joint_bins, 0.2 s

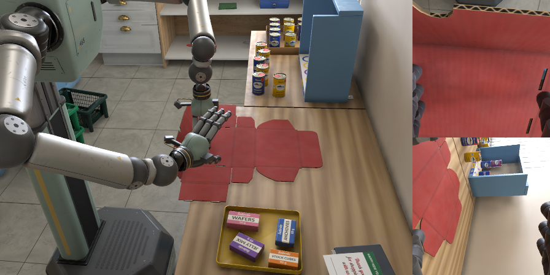R joints 68 73 -112 109 19 24 64, 533 -184 984, 49 86 -17, 8 15 99, 126, tips 0 -76 145, 23 74 147, 0 74 147, -23 74 147. L joints 83 18 -108 99 -71 -10 81, 457 47 835, 0 -1 -100, 0 100 -1, 126, tips 0 74 145, 23 -74 147, 0 -74 147, -23 -74 147. Torso joints 776. Base. Camera 647 -1095 1642, -13 80 -58, 99 12 -5

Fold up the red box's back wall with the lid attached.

122 100 139 73 131 168 144 254 128 128 128 128 128 128 128 128 128 128 128 128 124 128 127 130 130 124 130 255 128 128 128 128 128 128 128 128 128 128 128 128 128 128 128 128
